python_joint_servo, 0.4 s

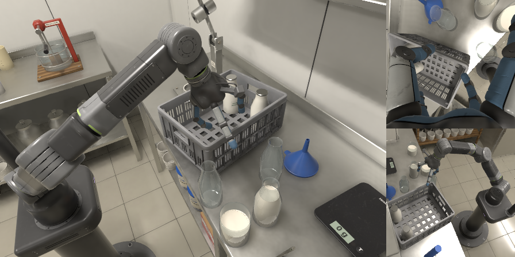R joints -117 -50 -83 59 118 -92 22, 586 -210 280, 37 -5 -93, -88 28 -37, 81, tips 0 -51 147, 114 0 129, 0 46 147, -114 0 129. Camera 321 -669 716, 26 70 -66, 90 -43 -10
arm.servo_j([-2.046, -0.875, -1.449, 1.038, 2.063, -1.612, 0.389])
arm.gripper.move(0.081)
arm.move_thumb(0.000, -0.051, 0.147)
arm.move_index(0.114, 0.000, 0.129)
arm.move_middle(0.000, 0.046, 0.147)
arm.move_ring(-0.114, 0.000, 0.129)

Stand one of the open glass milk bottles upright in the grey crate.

arm.servo_j([-1.986, -0.940, -1.378, 1.106, 1.915, -1.434, -0.202])
arm.gripper.move(0.074)
arm.move_thumb(0.000, -0.045, 0.147)
arm.move_middle(0.000, 0.045, 0.147)
